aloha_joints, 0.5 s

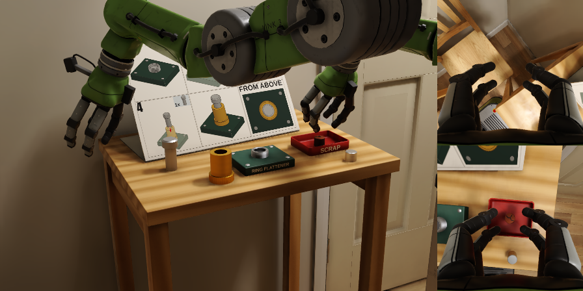R joints -3 -36 84 45 23 -81 113, 543 -175 69, 42 2 -91, 5 -100 0, 41, tips 19 -28 147, 18 29 147, -18 26 147, -18 -26 147. L joints 11 -21 82 39 136 95 -81, 554 358 117, 28 32 -91, 75 -66 -1, 50, tips 18 33 147, 18 -33 147, -18 -33 147, -18 33 147. Torso joints 735. Base. Camera -423 559 448, 85 -41 -34, -44 -90 -3
[0.196, -0.374, 1.425, 0.682, 2.375, 1.657, -1.417, 0.40, 0.018, 0.033, 0.147, 0.018, -0.033, 0.147, -0.018, -0.033, 0.147, -0.018, 0.033, 0.147, -0.049, -0.628, 1.462, 0.791, 0.402, -1.412, 1.975, 0.32, 0.019, -0.028, 0.147, 0.018, 0.029, 0.147, -0.018, 0.026, 0.147, -0.018, -0.026, 0.147, 0.735, 0.000, 0.000, 0.000]

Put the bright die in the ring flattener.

[0.196, -0.370, 1.425, 0.679, 2.373, 1.660, -1.418, 0.40, 0.018, 0.033, 0.147, 0.018, -0.034, 0.147, -0.018, -0.033, 0.147, -0.018, 0.033, 0.147, -0.041, -1.078, 1.540, 1.159, 0.419, -1.459, 1.993, 0.32, 0.019, -0.029, 0.147, 0.018, 0.029, 0.147, -0.018, 0.028, 0.147, -0.018, -0.028, 0.147, 0.733, 0.000, 0.000, 0.000]
